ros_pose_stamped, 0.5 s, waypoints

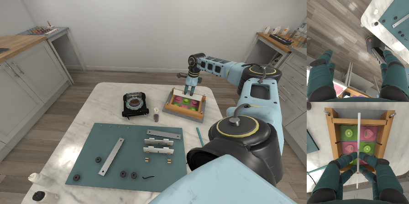R 390 -623 134, -1 0 -100, 47 -88 -1, 0, tips 19 -6 130, 19 8 131, -19 7 131, -19 -8 130. L 359 369 475, 0 0 -100, -19 -98 0, 112, tips 19 66 131, 19 -66 131, -19 -66 131, -19 66 131. Base. Head -43 46. Camera 111 -57 653, 51 -48 -71, -68 -73 0
right_pose: {position: {x: 0.3898, y: -0.6233, z: 0.1341}, orientation: {x: -0.971, y: -0.240, z: 0.003, w: 0.003}}
right_gripper: {position: 0.0000}
right_thumb: {thumb_x: 0.0188, thumb_y: -0.0063, thumb_z: 0.1304}
right_index: {index_x: 0.0186, index_y: 0.0078, index_z: 0.1307}
right_middle: {middle_x: -0.0186, middle_y: 0.0067, middle_z: 0.1309}
right_ring: {ring_x: -0.0186, ring_y: -0.0076, ring_z: 0.1303}
left_pose: {position: {x: 0.3587, y: 0.3692, z: 0.4753}, orientation: {x: -0.995, y: 0.095, z: -0.001, w: 0.001}}
left_gripper: {position: 0.1117}
left_thumb: {thumb_x: 0.0186, thumb_y: 0.0661, thumb_z: 0.1310}
left_index: {index_x: 0.0186, index_y: -0.0661, index_z: 0.1310}
left_middle: {middle_x: -0.0186, middle_y: -0.0661, middle_z: 0.1311}
left_ring: {ring_x: -0.0186, ring_y: 0.0661, ring_z: 0.1310}
base: {forward: 0.0000, left: 0.0000, turn_left: 0.000}
head: {pan: -0.750, tilt: 0.795}

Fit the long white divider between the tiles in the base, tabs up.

right_pose: {position: {x: 0.3888, y: -0.6254, z: 0.1150}, orientation: {x: -0.971, y: -0.241, z: 0.003, w: -0.001}}
right_thumb: {thumb_x: 0.0187, thumb_y: 0.0084, thumb_z: 0.1227}
right_index: {index_x: 0.0186, index_y: -0.0147, index_z: 0.1175}
right_middle: {middle_x: -0.0186, middle_y: -0.0158, middle_z: 0.1177}
right_ring: {ring_x: -0.0186, ring_y: 0.0141, ring_z: 0.1181}
left_pose: {position: {x: 0.3588, y: 0.3697, z: 0.4751}, orientation: {x: -0.995, y: 0.095, z: -0.001, w: 0.001}}
base: {forward: -0.0001, left: 0.0000, turn_left: 0.000}
